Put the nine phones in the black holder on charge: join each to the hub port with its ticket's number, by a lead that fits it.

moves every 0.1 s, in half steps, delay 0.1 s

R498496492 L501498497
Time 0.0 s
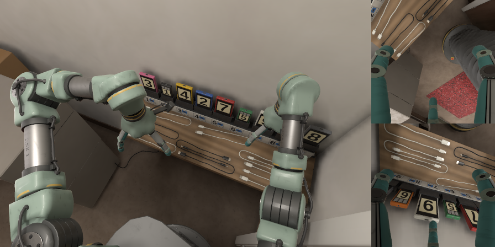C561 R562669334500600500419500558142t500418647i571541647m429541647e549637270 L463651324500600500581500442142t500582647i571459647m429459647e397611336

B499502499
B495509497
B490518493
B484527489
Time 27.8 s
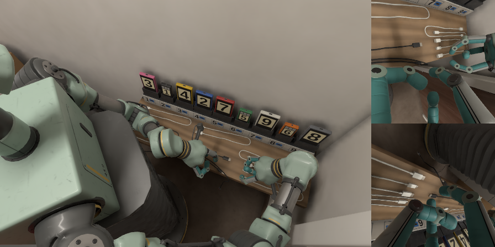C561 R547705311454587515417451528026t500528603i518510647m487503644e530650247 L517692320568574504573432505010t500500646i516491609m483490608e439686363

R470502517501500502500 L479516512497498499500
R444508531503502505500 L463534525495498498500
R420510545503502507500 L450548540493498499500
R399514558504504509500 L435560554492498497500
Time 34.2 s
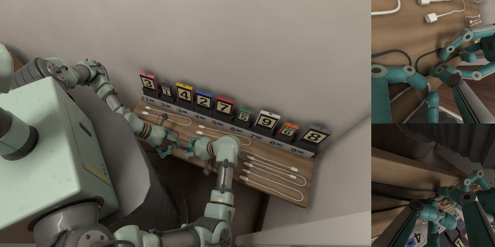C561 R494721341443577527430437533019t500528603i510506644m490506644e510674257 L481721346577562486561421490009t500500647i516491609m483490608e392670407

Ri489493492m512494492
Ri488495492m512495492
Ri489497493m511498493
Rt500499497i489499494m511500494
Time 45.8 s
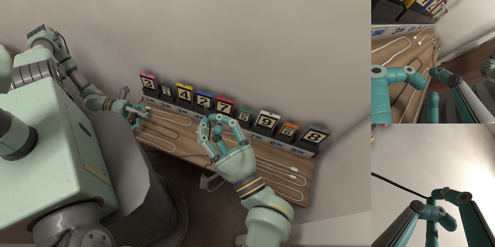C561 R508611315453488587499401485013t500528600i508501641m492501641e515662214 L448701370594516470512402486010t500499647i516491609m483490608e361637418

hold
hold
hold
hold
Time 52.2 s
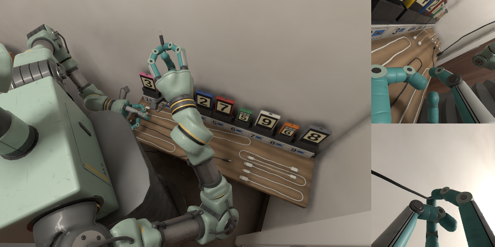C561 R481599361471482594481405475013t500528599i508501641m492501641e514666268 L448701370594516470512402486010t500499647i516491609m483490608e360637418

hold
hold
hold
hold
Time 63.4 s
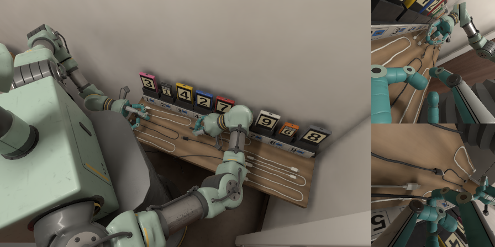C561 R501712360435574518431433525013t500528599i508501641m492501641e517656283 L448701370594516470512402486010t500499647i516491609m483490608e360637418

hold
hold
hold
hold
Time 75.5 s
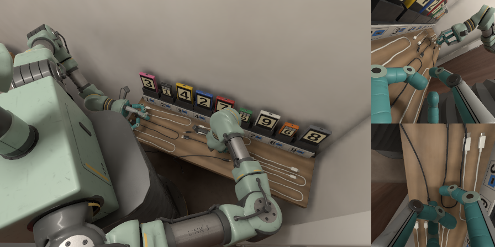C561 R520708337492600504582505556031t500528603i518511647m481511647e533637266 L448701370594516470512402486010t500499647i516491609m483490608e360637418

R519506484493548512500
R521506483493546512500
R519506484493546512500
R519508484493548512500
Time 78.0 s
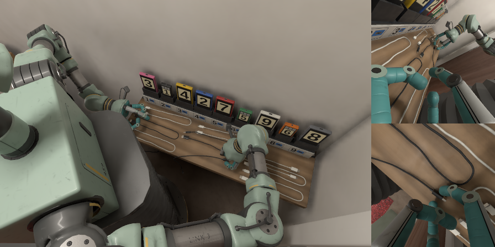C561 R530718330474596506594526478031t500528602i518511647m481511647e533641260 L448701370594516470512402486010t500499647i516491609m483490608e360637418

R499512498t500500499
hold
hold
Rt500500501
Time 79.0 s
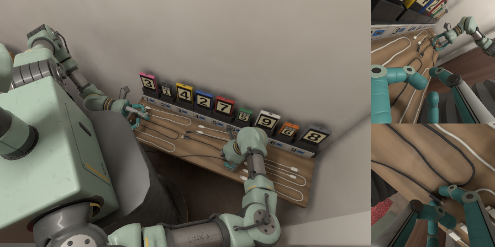C561 R530720330475597507594526477030t500528602i518510647m482510646e533642260 L448701370594516470512402486010t500499647i516491609m483490608e360637418

hold
hold
hold
R498498496
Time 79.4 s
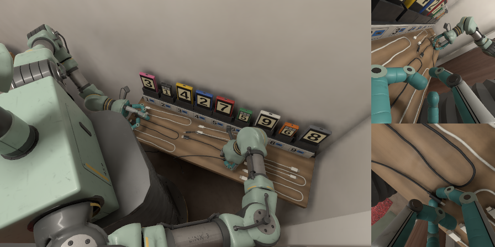C561 R530721330475597507594526477022t500528602i512507645m487507645e532642260 L448701370594516470512402486010t500499647i516491609m483490608e360637418

hold
hold
R499498498t500500499
Rt500499499
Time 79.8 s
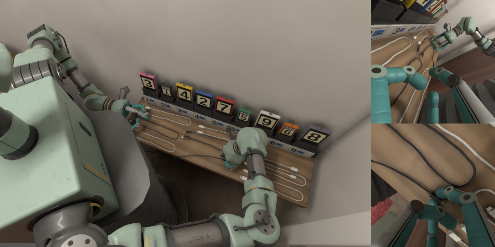C561 R530721330475597507594526477022t500528602i512507645m488507645e532642260 L448701370594516470512402486010t500499647i516491609m483490608e360637418

hold
Rt500499499
Rt500500498
Rt500500498
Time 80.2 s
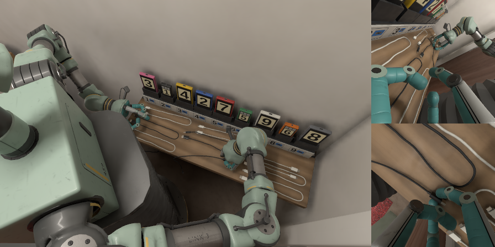C561 R530721330475597507594526477021t500527600i512507645m488507645e532642260 L448701370594516470512402486010t500499647i516491609m483490608e360637418

hold
R499494498
R499492498t500501501
R497486499t500501502
R497482499t500500501
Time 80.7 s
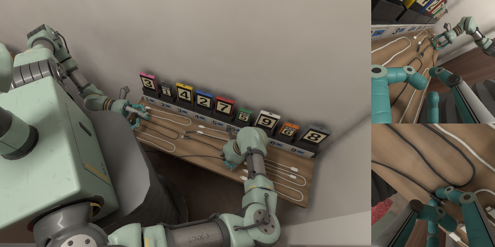C561 R530720330475597507594526477022t500528600i512507645m488507645e533642260 L448701370594516470512402486010t500499647i516491609m483490608e360637418

R497478499t500499499
R498476501t500499500
R498476501t500499499
R498478501t500500499
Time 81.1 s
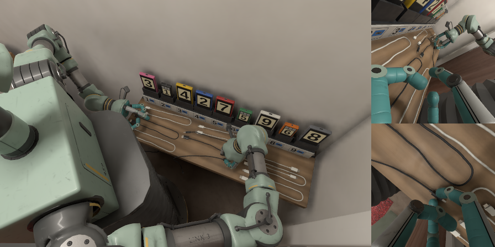C561 R530717331475597507594526477021t500527600i512507645m488507645e533640260 L448701370594516470512402486010t500499647i516491609m483490608e360637418

R498482501t500500498
R497486499t500500499
Rt500500501
hold
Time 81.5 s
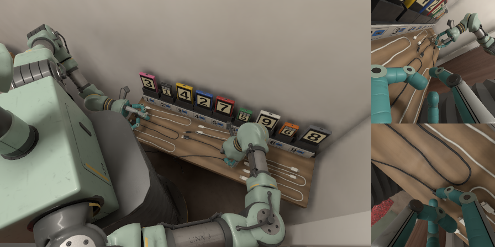C561 R530714331475597507594526477021t500527598i512507645m488507645e534638260 L448701370594516470512402486010t500499647i516491609m483490608e360637418

Rt500501502
Rt500501500
Rt500500499
hold
Ri506503502m494503502
Rt500499499
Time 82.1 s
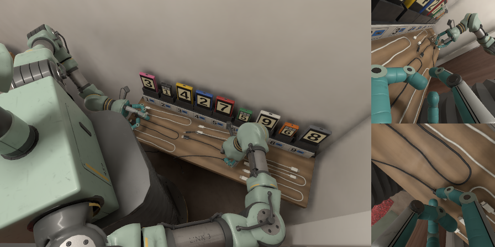C561 R530714331475597507594526477021t500527599i512507645m488507645e534638260 L448701370594516470512402486010t500499647i516491609m483490608e360637418

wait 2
Rt500501500
Rt500501501
Rt500501502
Rt500501502
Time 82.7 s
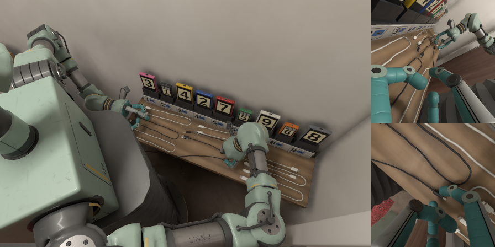C561 R530714331475597507594526477030t500528602i518510647m482510646e534638260 L448701370594516470512402486010t500499647i516491609m483490608e360637418

Rt500501503
Rt500500503
Rt500500502
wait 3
R501502497
R502508495
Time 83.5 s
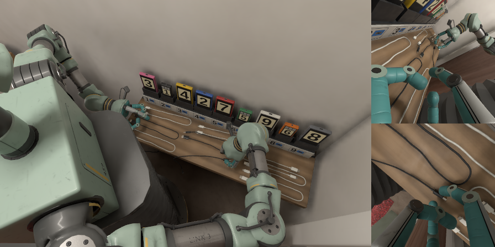C561 R530715331475597507594526477030t500528602i518510647m482510646e534638260 L448701370594516470512402486010t500499647i516491609m483490608e360637418

R502518495
R501524493
R501524493
R502520495
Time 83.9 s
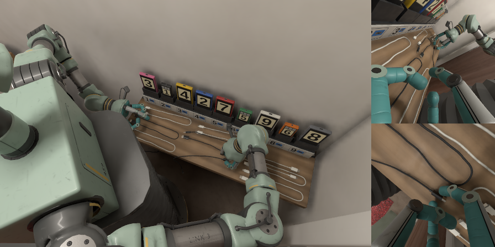C561 R530718331475597507594526477030t500528603i518510647m482510646e533640260 L448701370594516470512402486010t500499647i516491609m483490608e360637418

R501514497
R499510498
hold
hold
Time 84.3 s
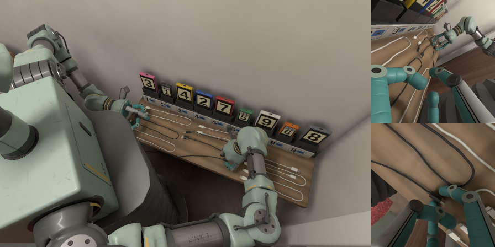C561 R531720330475597507594526477030t500528602i518510646m482510646e533642260 L448701370594516470512402486010t500499647i516491609m483490608e360637418

R498500496498500501500
Ri501501501m500501501
Ri501502501m500502501
Rm499502501
Ri491495498m509495498
Ri490495496m512493494
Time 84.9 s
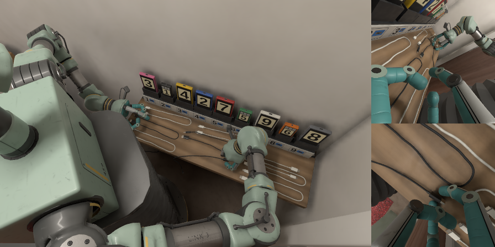C561 R530720330474596506594526477030t500528602i518510647m482510647e532642261 L448701370594516470512402486010t500499647i516491609m483490608e360637418

hold
hold
Ri496499499m505499498
Rm504500498
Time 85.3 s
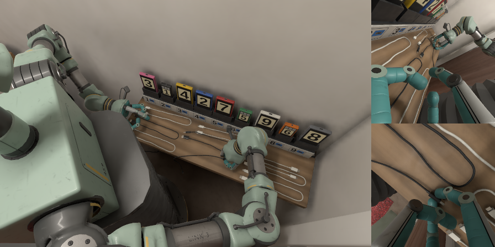C561 R530721330474596506594526477018t500528603i511506644m490504643e532642261 L448701370594516470512402486010t500499647i516491609m483490608e360637418

Rt500500498
Rt500499497i495499498
Rm504501499
Ri495498498
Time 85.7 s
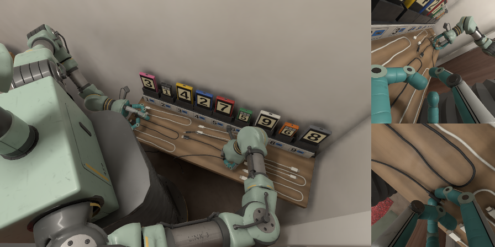C561 R530721330474596506594526477017t500528600i511506645m491504642e532642261 L448701370594516470512402486010t500499647i516491609m483490608e360637418

hold
hold
hold
hold
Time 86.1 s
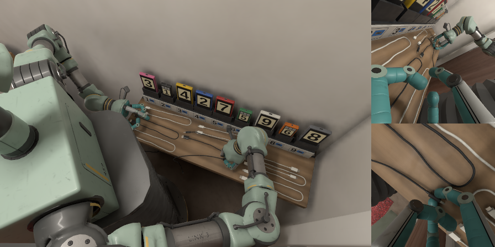C561 R530721330474596506594526477017t500527600i511505645m490505643e532642261 L448701370594516470512402486010t500499647i516491609m483490608e360637418

R497494499
R498488501
R495476503
R490466507500496500500
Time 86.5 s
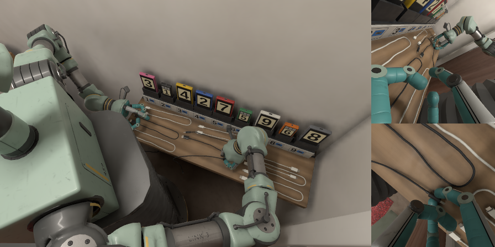C561 R530720331474596506594526477017t500527600i511505645m490505643e533641261 L448701370594516470512402486010t500499647i516491609m483490608e360637418

R483456515500486500500
R472448525499476503500
R461440534497466504500
R453436540495458504500
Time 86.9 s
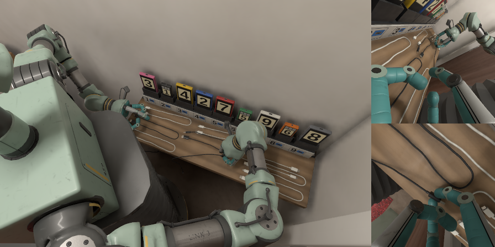C561 R527713334473596504595527484017t500527600i511505645m490505643e533637265 L448701370594516470512402486010t500499647i516491609m483490608e360637418

R448434543496454506500
R446434544496452506500
R446434544496452506500
R446432544496450506500
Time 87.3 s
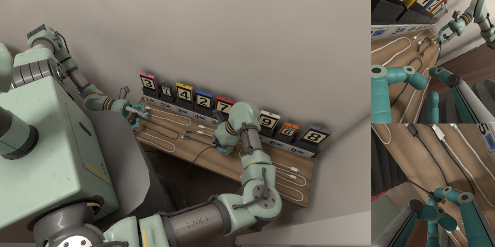C561 R519703341471595494595530508017t500527600i511505645m490505643e532631276 L448701370594516470512402486010t500499647i516491609m483490608e360637418

R447436541498450505500
R453438536502452504500
R464444526510456502500e488480535
R475450517518458500500e497492508
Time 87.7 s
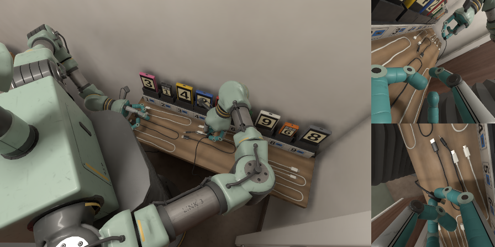C561 R511693347471595486589532533017t500527600i511505645m490505643e529625286 L448701370594516470512402486010t500499647i516491609m483490608e360637418

R483458506524460499500
R489460501529460500500
R492462497531460500500
R492464497531460500500
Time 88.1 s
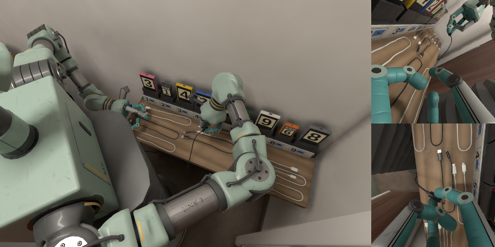C561 R508686349474596492578526556017t500527600i511505645m490505643e531625283 L448701370594516470512402486010t500499647i516491609m483490608e360637418

R493464499531462500500
R493464499531462500500
R493462499531462500500
R492464497530462499500
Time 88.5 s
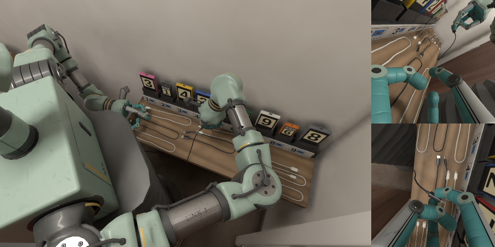C561 R507681350474597503564514576017t500527600i511505645m490505643e533627277 L448701370594516470512402486010t500499647i516491609m483490608e360637418

R492464497530462499500
R493464499532462498500
R495464498533460500500e500530473
R495464498531460500500
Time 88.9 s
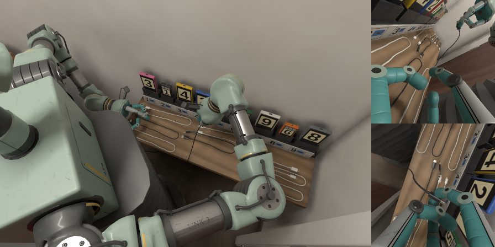C561 R506675350473595515546499589017t500527600i511505645m490505643e534630272 L448701370594516470512402486010t500499647i516491609m483490608e360637418

R494466496531460500500
R495464498530462499500
R493464499530462499500
R495464498530462499500
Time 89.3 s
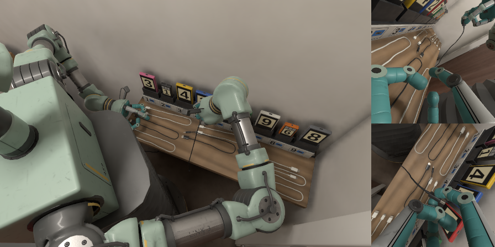C561 R505670351469592525525483595017t500527600i511505645m490505643e534634269 L448701370594516470512402486010t500499647i516491609m483490608e360637418

R495464498531462500500
R495464498533462500500
R493464499533462500500
R493464499533462500500
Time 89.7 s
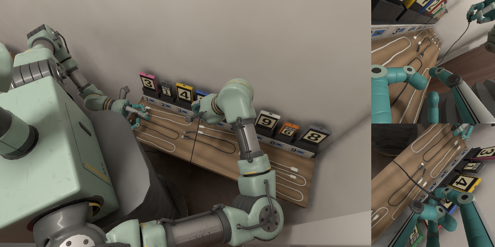C561 R504664351463587533505466594017t500527600i511505645m490505643e533637266 L448701370594516470512402486010t500499647i516491609m483490608e360637418

R492462497533462500500e491526495
R489458496533464500500e491526495
R484444494536470496500e492522493
R474430492540476496500e495518489
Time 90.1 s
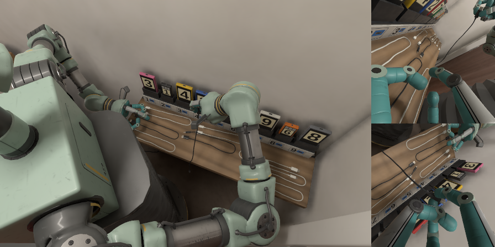C561 R503658351456580540485449585017t500527600i511505645m490505643e532641264 L448701370594516470512402486010t500499647i516491609m483490608e360637418

R466414490545484496500e495518485
R461406488547488495500e495520485
R457400485547492497500e492522488
R457396485549492496500
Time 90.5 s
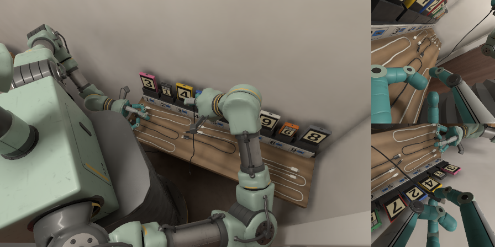C561 R498644351453570554476431568017t500527600i511505645m490505643e531644262 L448701370594516470512402486010t500499647i516491609m483490608e360637418

R455396486549492496500
R456394488548492499500
R458390487546490504500e490514516
R464386486543488510500e491508522
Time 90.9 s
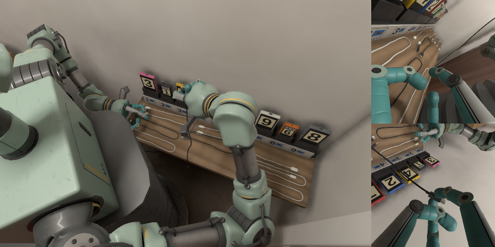C561 R491627350451554569473416547017t500527600i511505645m490505643e530646262 L448701370594516470512402486010t500499647i516491609m483490608e360637418

R471384485536486516500e493500528
R476388487530486521500e497492530
R483406488523488520500
R489430490517490516500
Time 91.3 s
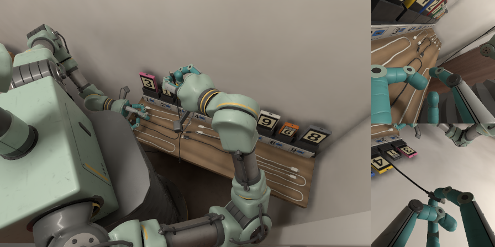C561 R486609348443535574478406527017t500527600i511505645m490505643e530645266 L448701370594516470512402486010t500499647i516491609m483490608e360637418

R494458492
hold
hold
hold
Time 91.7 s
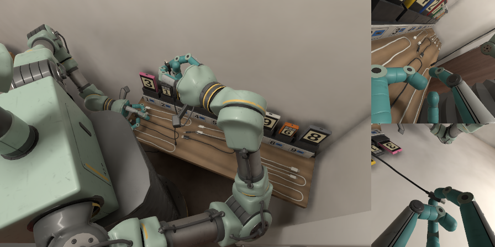C561 R485602347438528574482404521017t500527600i511505645m490505643e530644267 L448701370594516470512402486010t500499647i516491609m483490608e360637418

hold
hold
hold
hold
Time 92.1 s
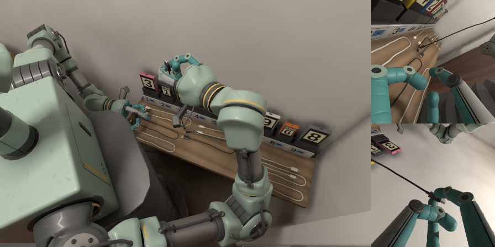C561 R485602347438528574482404521017t500527600i511505645m490505643e530644267 L448701370594516470512402486010t500499647i516491609m483490608e360637418

hold
hold
hold
hold
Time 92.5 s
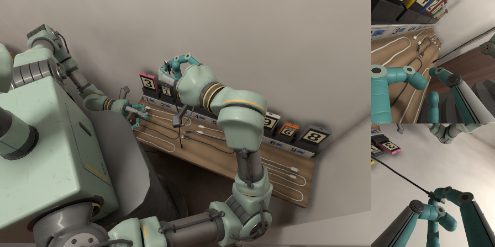C561 R485602347438528574482404521017t500527600i511505645m490505643e530645267 L448701370594516470512402486010t500499647i516491609m483490608e360637418

hold
hold
hold
hold
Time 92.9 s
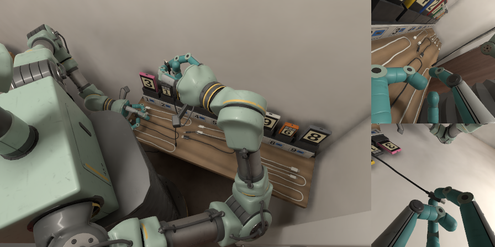C561 R485602347438528574482404521017t500527600i511505645m490505643e530645267 L448701370594516470512402486010t500499647i516491609m483490608e360637418

hold
hold
hold
hold
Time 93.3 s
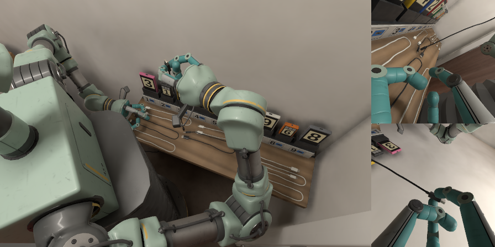C561 R485602347438528574482404521017t500527600i511505645m490505643e530645267 L448701370594516470512402486010t500499647i516491609m483490608e360637418

hold
hold
hold
hold
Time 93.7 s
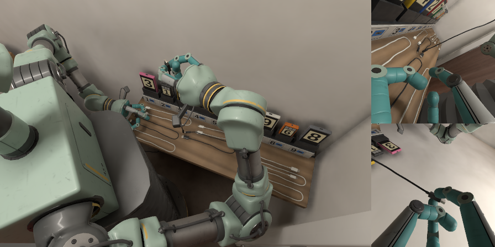C561 R485602347438528574482404521017t500527600i511505645m490505643e530645267 L448701370594516470512402486010t500499647i516491609m483490608e360637418

hold
hold
hold
hold
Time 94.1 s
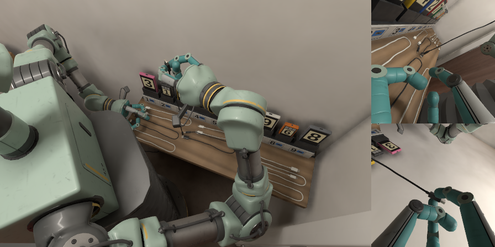C561 R485602347438528574482404521017t500527600i511505645m490505643e530645267 L448701370594516470512402486010t500499647i516491609m483490608e360637418

hold
hold
hold
hold
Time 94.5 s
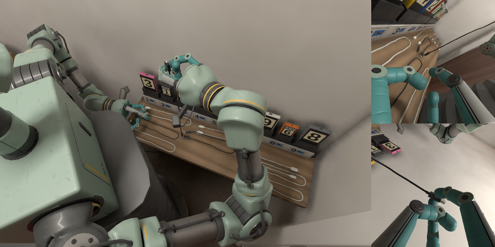C561 R485602347438528574482404521017t500527600i511505645m490505643e530645267 L448701370594516470512402486010t500499647i516491609m483490608e360637418

hold
hold
hold
hold
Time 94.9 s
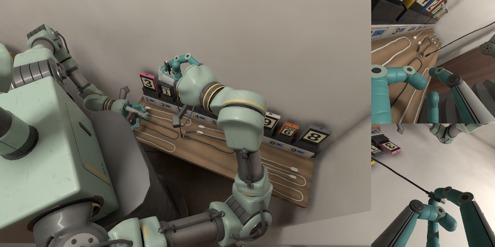C561 R485602347438528574482404521017t500527600i511505645m490505643e530645267 L448701370594516470512402486010t500499647i516491609m483490608e360637418

hold
hold
hold
hold
